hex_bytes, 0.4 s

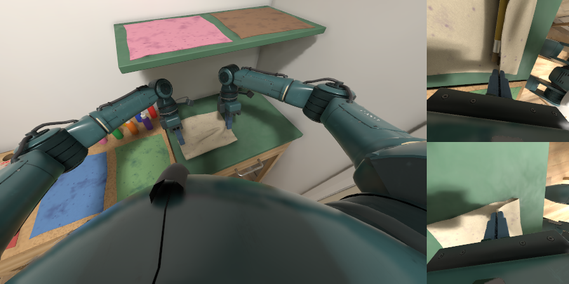R 67 466 425, 5 96 -27, 38 -27 -89, 2. L -129 465 339, 21 91 -35, 35 -41 -84, 2. Base. Head -13 54. Camera 1308, 0 81 59, 100 0 0

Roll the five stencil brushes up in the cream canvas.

8057EC7F87D67FD800F8A7FD7E87FF7F57FB7FDF92800800800800800
